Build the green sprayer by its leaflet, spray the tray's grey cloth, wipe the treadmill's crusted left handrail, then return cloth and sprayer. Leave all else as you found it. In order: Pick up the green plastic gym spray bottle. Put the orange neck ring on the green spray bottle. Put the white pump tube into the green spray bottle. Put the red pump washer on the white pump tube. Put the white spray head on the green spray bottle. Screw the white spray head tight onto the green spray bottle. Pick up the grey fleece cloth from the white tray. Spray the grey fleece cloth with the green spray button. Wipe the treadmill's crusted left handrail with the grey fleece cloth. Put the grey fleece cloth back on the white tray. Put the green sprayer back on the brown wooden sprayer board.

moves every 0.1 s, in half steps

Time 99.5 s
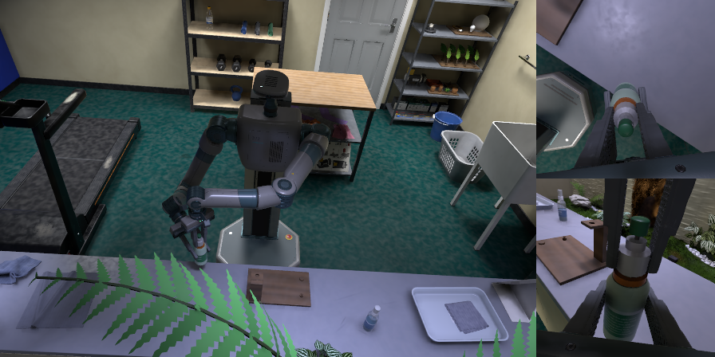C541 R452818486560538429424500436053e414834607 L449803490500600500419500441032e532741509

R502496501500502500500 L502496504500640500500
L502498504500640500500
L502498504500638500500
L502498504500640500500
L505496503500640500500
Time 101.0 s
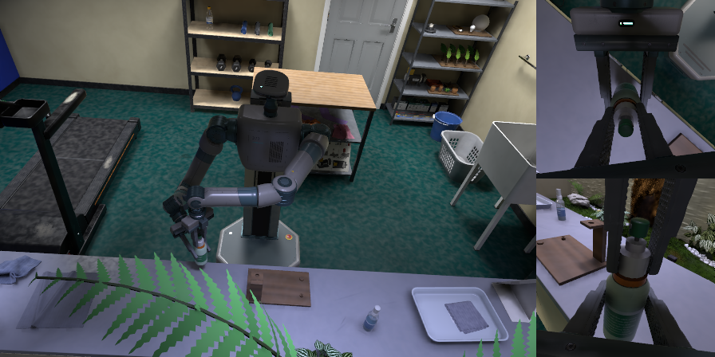C541 R452818485559538429423500436053e414834607 L449803490499600500573501568032e533738508

L504496500500640500500
L504496500500640500500
L504496500500640500500
L504494500500638500500
L504494500500638500500
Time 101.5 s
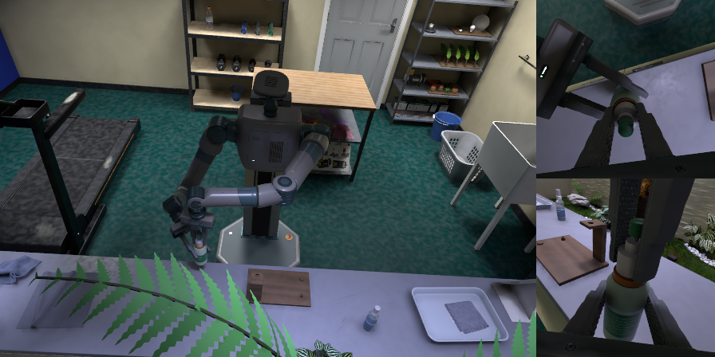C541 R452818485559538429423500436053e414834607 L449803490499600501597501474032e533737508

L504494500500614500500
L503496502500572500500
hold
hold
hold
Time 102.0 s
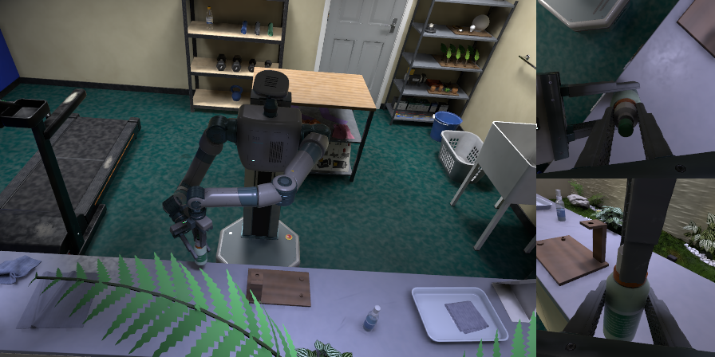C541 R452818485559538429423501436053e414834607 L449803490499600501572501430032e533737508

hold
L502496501500502500516
L502498501500494500500
L503498502500458500500
L502500504501414498500
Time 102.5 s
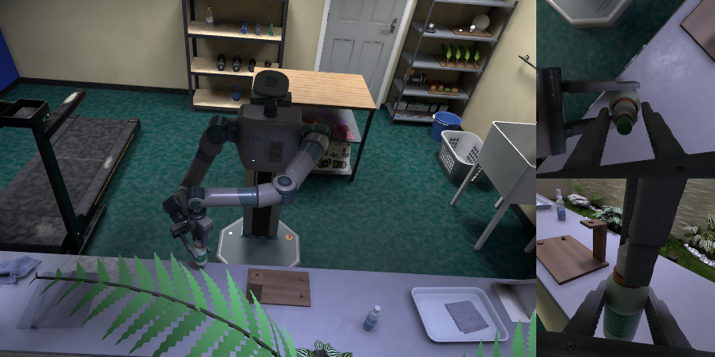C541 R452818486559538429423500436053e415834607 L449803490499600501579501439048e533737508

L503500502501382498500
Re499498497 L503498502501370498500e493510503
L503498502500366500500
L502498504500366500500
L502498504500366500500
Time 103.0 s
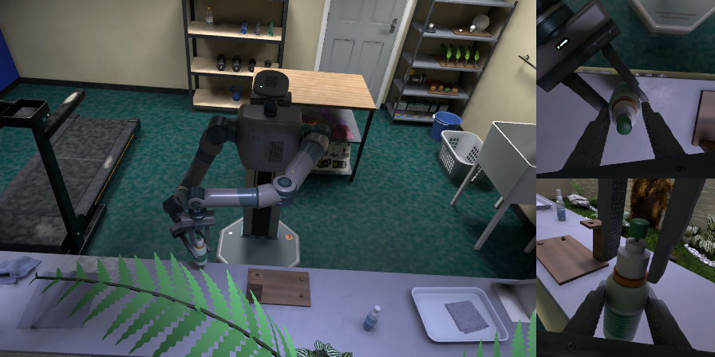C541 R452818485559538429423500436053e415834607 L449804490500600501596500528048e532738508

L501498503500366500500
L501498503500364500500
L502498501501364498500
L503498502501364498500
L503498502500366500500
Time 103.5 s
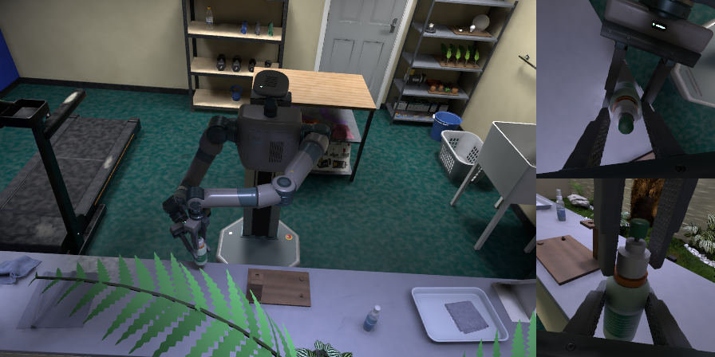C541 R452818485559538429423500436053e415834608 L449804490500600501530499595048e532738509

L502496504500366500500
L502496504500366500500
L503496502500364500500e494510501
L502498501500364500500
L502498501500364500500
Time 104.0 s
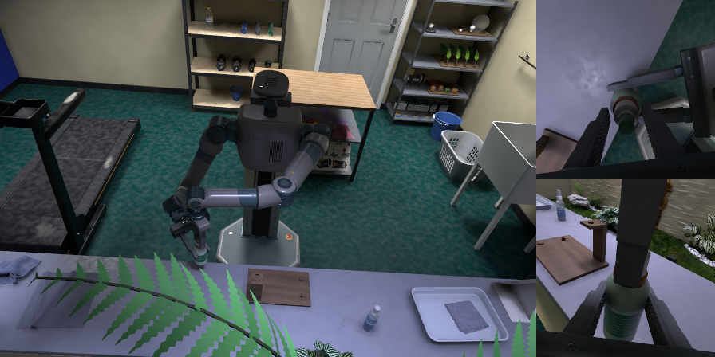C541 R452818485559538429423500436053e415834608 L449803490500600501438499578048e532739509

L502498501501366498500
L503498502501366498500
L502498504501366498500
L502498504498366499500
L502498504498364499500
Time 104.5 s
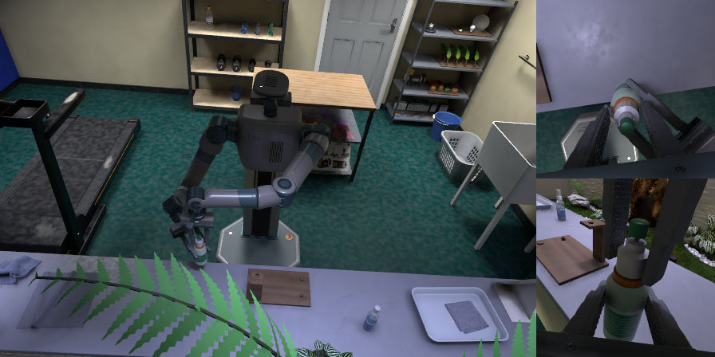C541 R452818485559538429423500436053e415834608 L449804490500600501400500493048e532740509

L503498502500364500500
L502498501500364500500e493512503
L502496501501366498500
L503498502501372498500
L502498504500408500500
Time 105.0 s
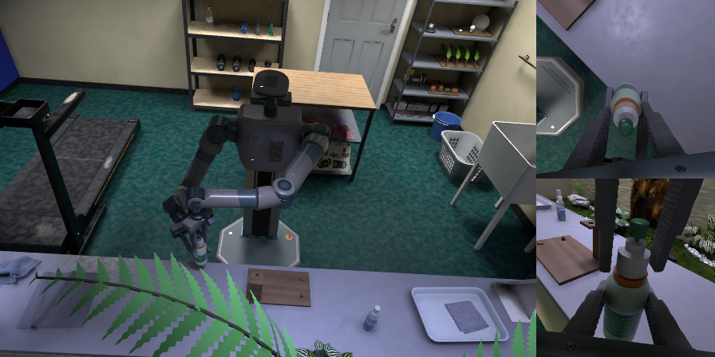C541 R452818485559538429423500436053e415834608 L449804490500600501448501414048e532741509

L502498504500450500500
hold
hold
hold
hold
L502498501500500500460
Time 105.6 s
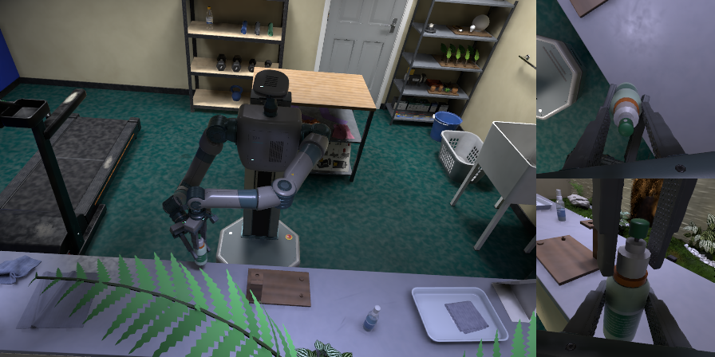C541 R452818485559538429423500436053e415834608 L449804490500600501461501408048e532742509

L502498501500500500460
L502498501500500500464
hold
L503496502499524502500
L503496502499566502500
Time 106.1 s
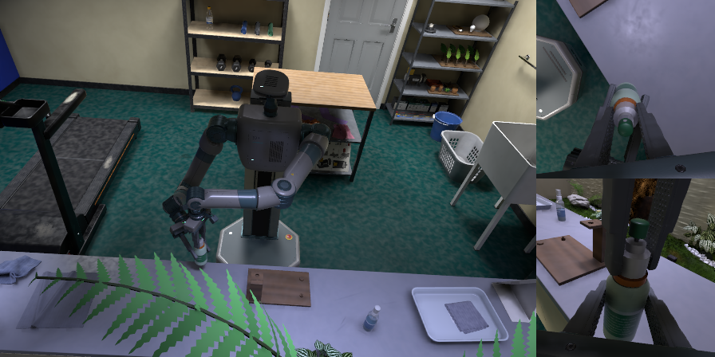C541 R452818485559538429423500436053e415834608 L449804490500600501458501409033e532742509

L503498502499606502500
L502498504499628502500
L502498504499636502500
L502496504499638502500
L502496504500638500500
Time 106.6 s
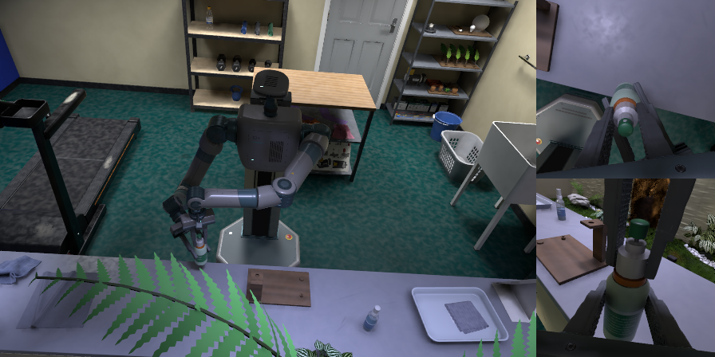C541 R452818486559538429423500436053e415834608 L449804490500600500404500472033e532740509

L503496502500638500500
L503496502500638500500
L503496502502638501500
L503496502502638501500
L505496503502638501500
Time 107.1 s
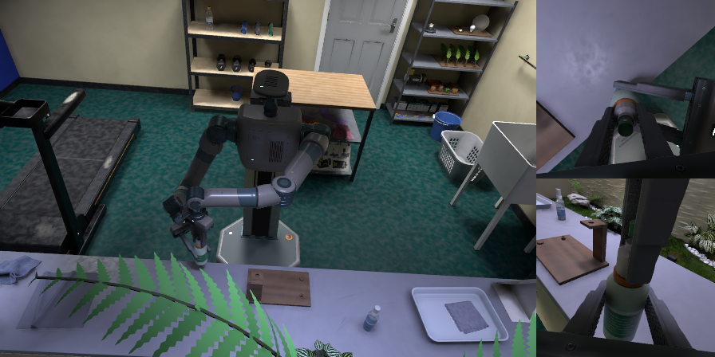C541 R452818485559538429423500436053e415834607 L449804490500600500424500565033e532739509

L505496503500638500500
L505496503500640500500e496508502
L503496502499616502500
L502498501500574500500
hold
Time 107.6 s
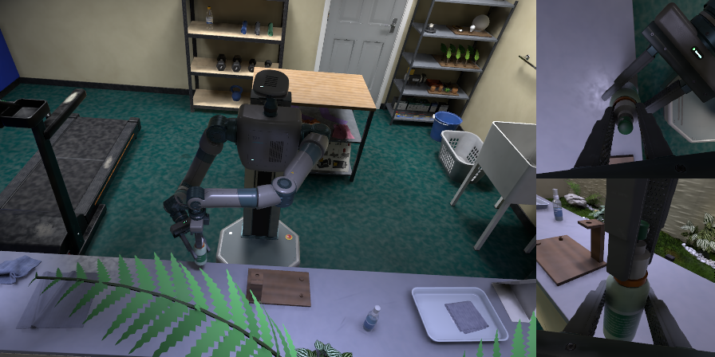C541 R452818485557538427422500438053e416835608 L449804490500600501499499600032e532739509

hold
L502496504
R503498502500494500500
hold
hold
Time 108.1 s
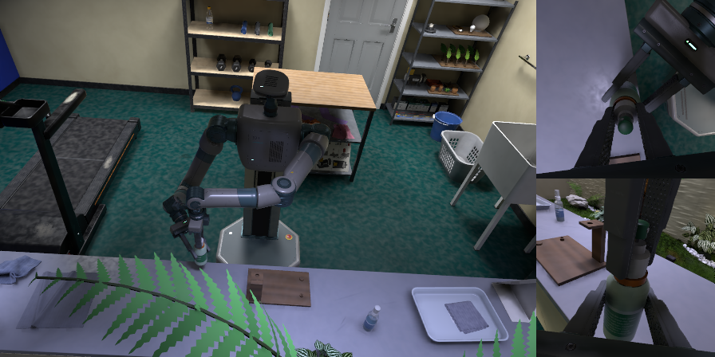C541 R452818485559537428423500437052e415834608 L449804490500600500504500600032e532739509

hold
R503498502499496502500 L502496504502504501533
L502494504
L502478504
L502456501
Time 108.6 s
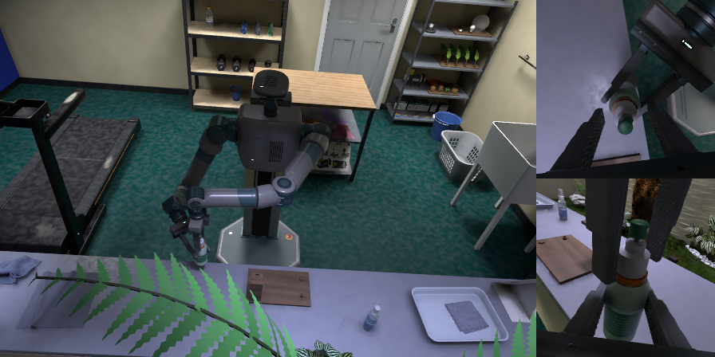C541 R452818485560538429424499435052e414834607 L449803490500600501506499600065e532739509

L503426502499500502500
L509406501497498501500
L533410500496488500500
R503496502 L564428500493478500500
R514496504 L601454498490464501500
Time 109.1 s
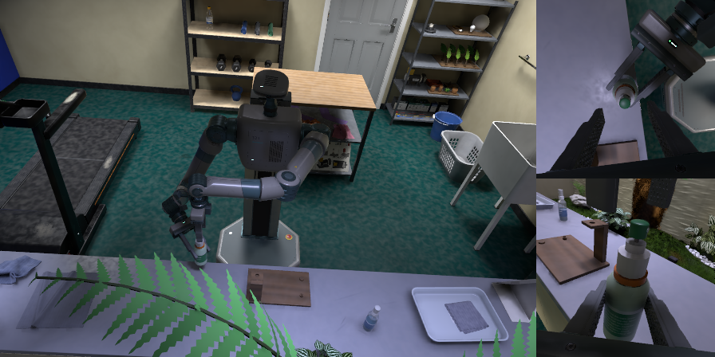C541 R452818486560537429424499435052e414834608 L453787490500600499500501600065e536729507

R531496508 L628474496486454500500
R552496512 L643486496485448502500
R569496518500498500500 L649492498485446502500
R579496522 L650494499485446505500
R581498521500496500500 L651494497485446505500
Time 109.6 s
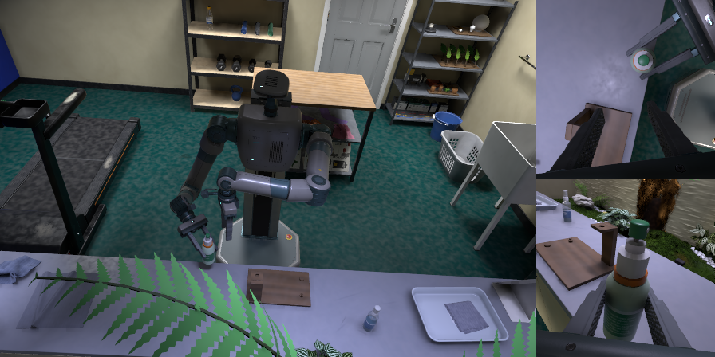C541 R462818488560538430424499435052e420836608 L481783488500599487466512593065e565727499

R583498522 L650494496485446505500
R584498520501496498500e555520495 L650494496484446506503
R583498522501496498500 L650494496485446509500
R580496520 L651494497484446511500
R557496515 L651492497484446511500
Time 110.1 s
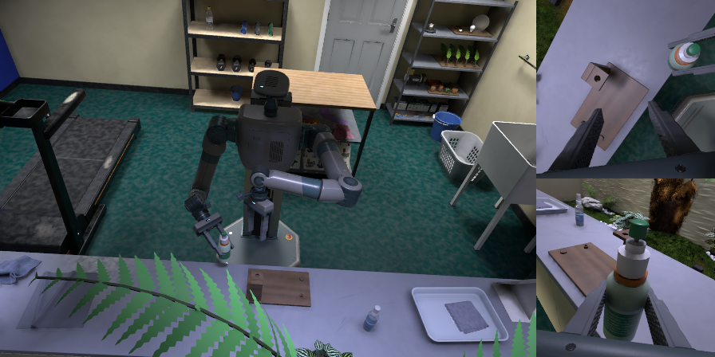C541 R479818491562538431426500433052e431840608 L511782486500597475432518571068e595726500

R532496509500498500500 L649492498484446511500
L647492496484448514500
L647492496483448515500
R499498502 L649492498482450517500
L649492498482450517500
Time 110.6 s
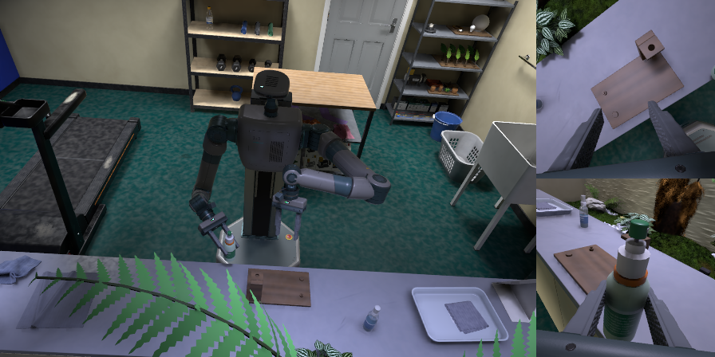C541 R483818492563538432426500432052e433841608 L542781485501593464409516539068e625729509

L648494499484450518500e634514583
L647492496483450520500
L647490496482450521500
L639490498482454521500
L598494499488468516500
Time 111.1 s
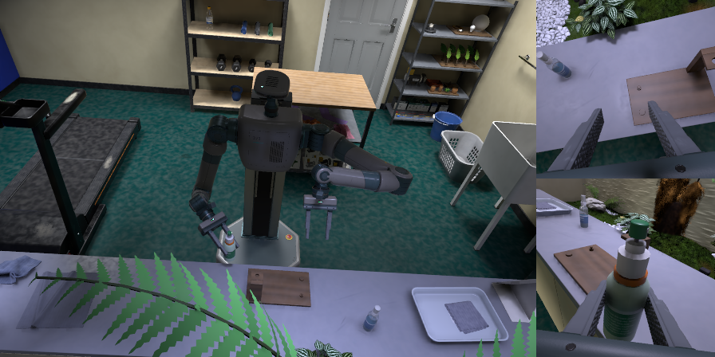C541 R483818492563538432426500432052e433841608 L573779483502588453400504503068e654733529

L552496500
hold
hold
hold
hold
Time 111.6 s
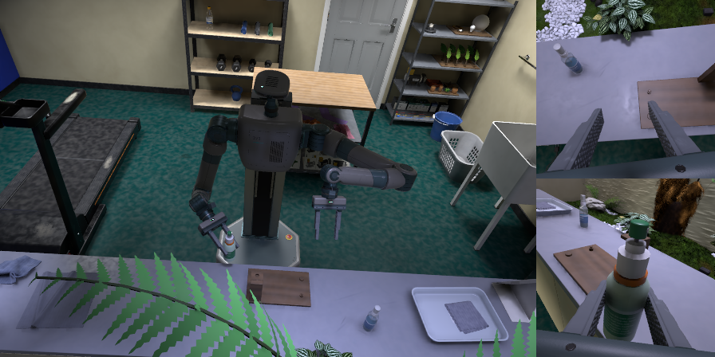C541 R483818492563538432426500432052e433841608 L580779483502587451400500495068e659734535

hold
hold
R500498504 L496498502
hold
hold
L498498503
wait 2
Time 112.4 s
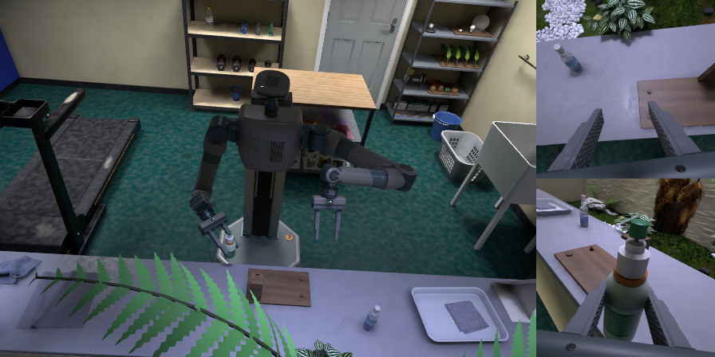C541 R484818492563538432426500432052e433841608 L579779483503587451400500495068e659734535

B500501500
B499507500
B498515500
B497524500
B496531501
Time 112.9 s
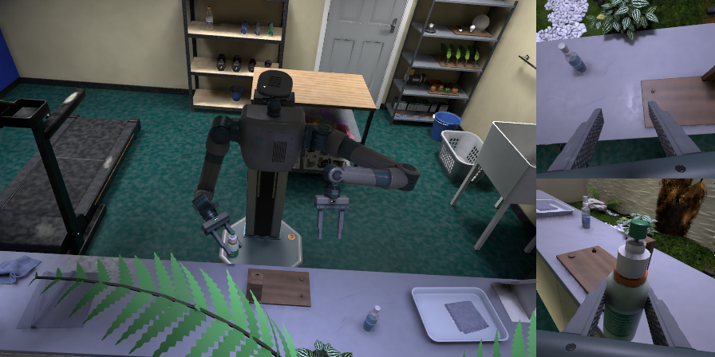C541 R488818493563538432426500432052e439841608 L584779484503587451400501495068e665734535

B495539501
L503500502 B494545501
B493551501
B493557501
B492562501
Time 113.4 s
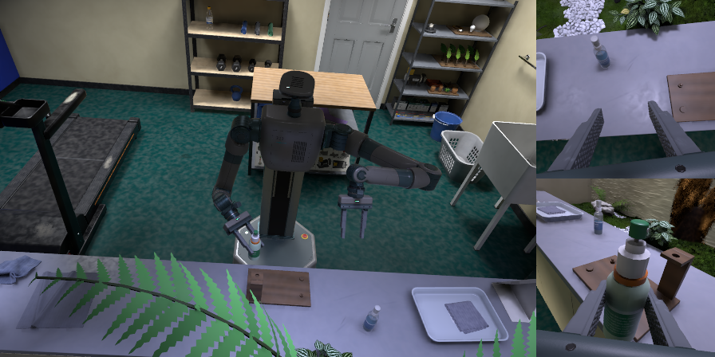C541 R514818495563538432427500432052e464841610 L610779486503587451400501495068e690734538

B492565501
B491568501
B491570501
B490572501
B491572501
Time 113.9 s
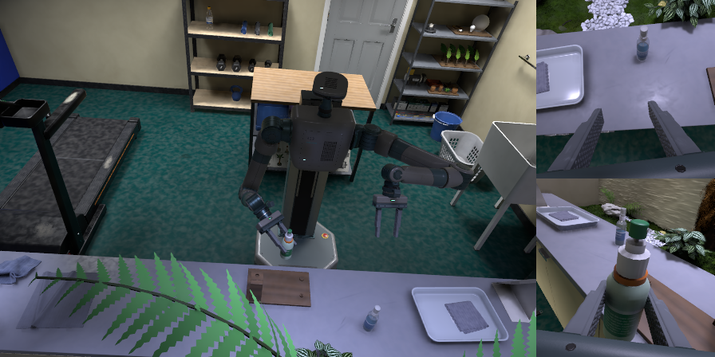C541 R552818499563538432427500432052e501841614 L648779490503587451400500495068e727734542

B491571501
B491569501
B491566501
B492563501
B493558501
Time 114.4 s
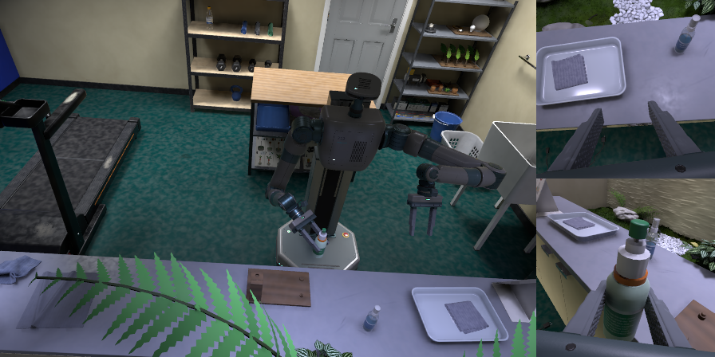C541 R589818502563538432427500432052e537841617 L685779494503587451400500494068e764734547

B493553501
B494547501
B495541501
B496534501
B496526500
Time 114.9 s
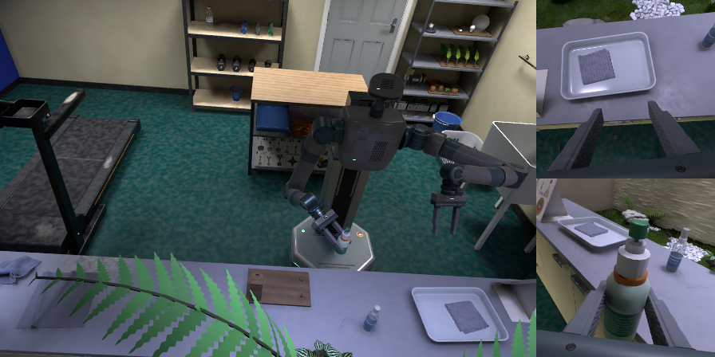C541 R614818505563538433427500431052e561841619 L710779497503587451400500494068e788734549

B497518500
R496498502 B499510500
hold
hold
hold
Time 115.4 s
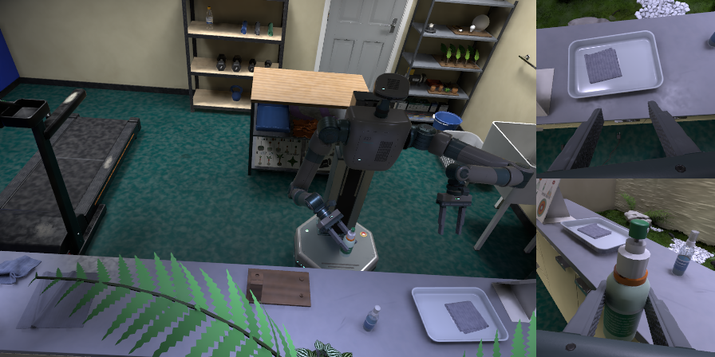C541 R619818505564538433427500431052e566841620 L714779497503587451400500494068e793734550

hold
hold
L506512487502500501500
L513528468504498500500
L525552442506498502500
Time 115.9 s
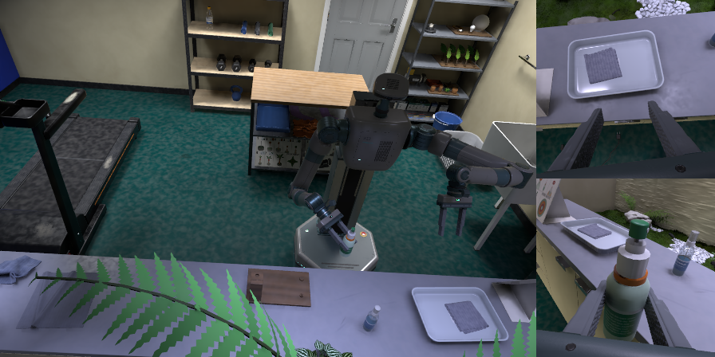C541 R619818505564538433427500431052e567841620 L715781495503587451400500494068e794735550

L536568425507496500500
R499498502 L541580413509496501500
L545584408509496501500
L544586405509496501500e487532487
L544586405509496501500
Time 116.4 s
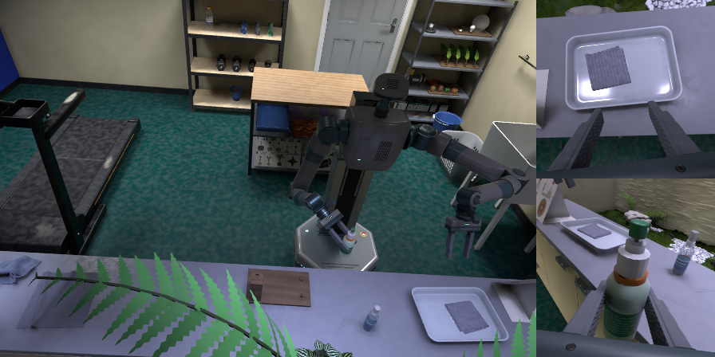C541 R619818505564538433427500431052e566841620 L724798477504591458400500491068e793743549

L544586405509494501500
L543586406509494501500
L544586405508494503500
L543586406508496503500
L544584405507496500500
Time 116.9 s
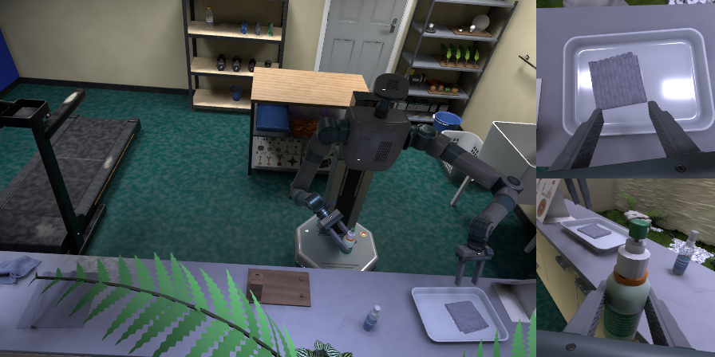C541 R619818505563538433427500431052e566841620 L733816457504594466401499487068e787750544

L543580411507496500500
L528556437
L514530466
hold
hold
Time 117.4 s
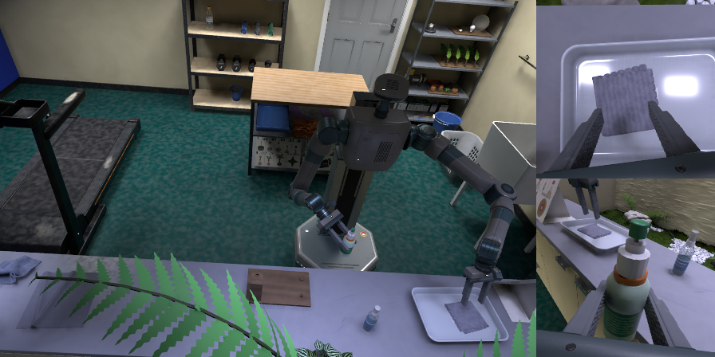C541 R619818505564538433427500431052e566841620 L738827445504595470401500485068e779755538

L499496502
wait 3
L499496502
hold
hold
L499506497
L499518494
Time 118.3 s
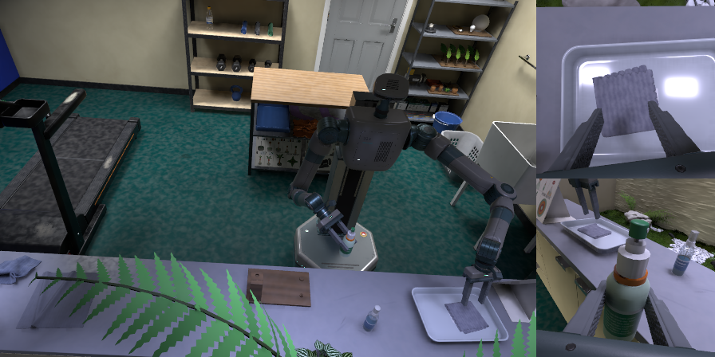C541 R619818505564538433427500431052e566841620 L738827445504595469401500485068e779755538

L500538488
L502554485
L502566482
L502566482500500500500
L502556485
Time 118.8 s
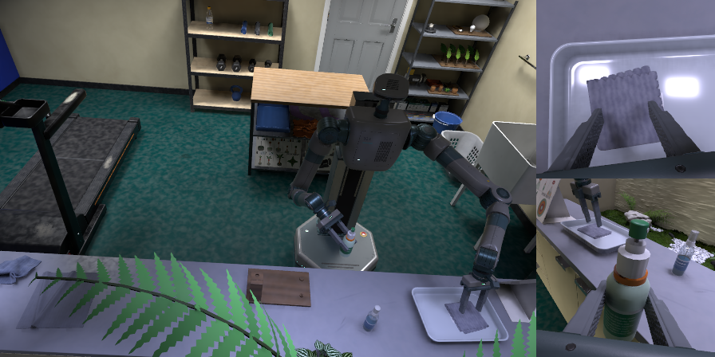C541 R619818505564538433427500431052e566841620 L739839441504595470401500485068e775760536

L500542488
L501528491
L502522494
hold
L500506500
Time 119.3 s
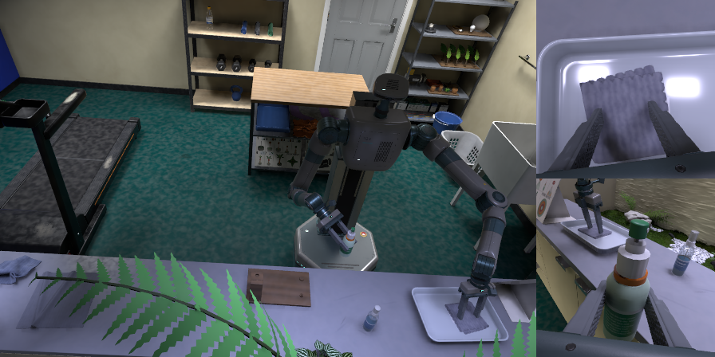C541 R619818505564538433427500431052e566841620 L739846439504595470401500485068e772764535

hold
hold
L499502502500500500490
hold
L499502502500500500497
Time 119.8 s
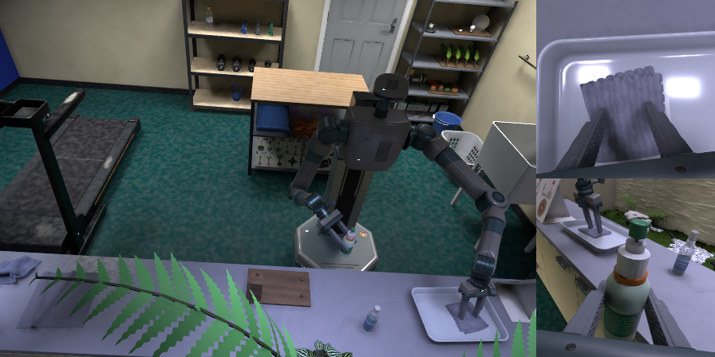C541 R619818505564538433427500431052e566841620 L739846439504595469401500485056e772764535

hold
hold
hold
L499502502500500500490
L499502502500500500490
L501502503500500500497
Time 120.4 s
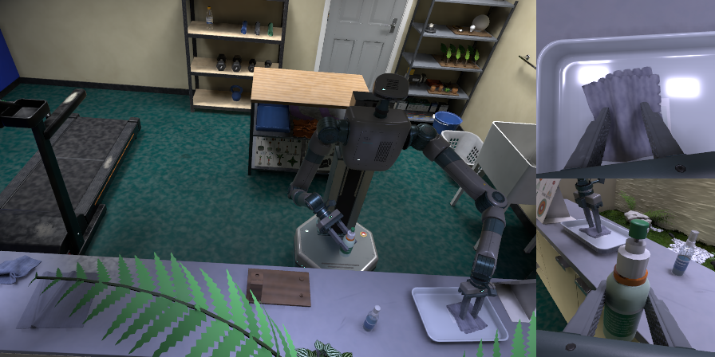C541 R619818505564538433427500431052e566841620 L739846439504595469401500485046e772764535

hold
hold
hold
L499502502500500500490
L499502502500500500490
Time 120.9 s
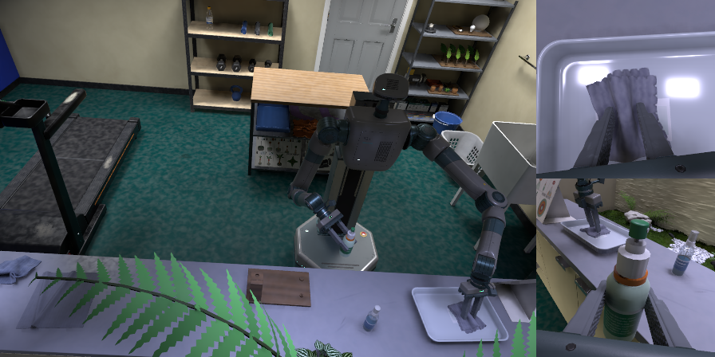C541 R619818505564538433427500431052e566841620 L739846439504595469401500485034e772764535

L499502502500500500496
hold
hold
hold
L501502503501500498490
L501502503501500498490
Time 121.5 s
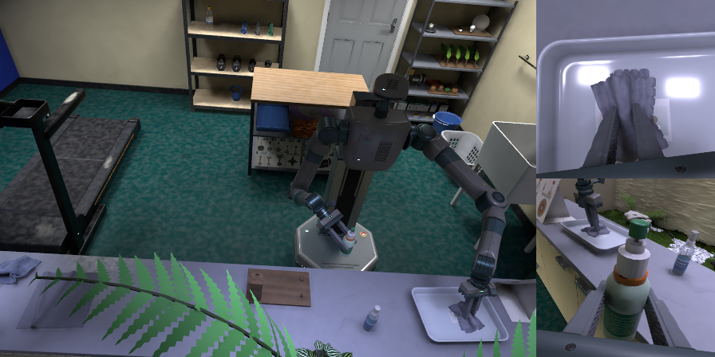C541 R619818505564538433427500431052e566841620 L739846439505595469401500485021e772764535

L501502503500500500496
hold
hold
hold
L500502504501500498491
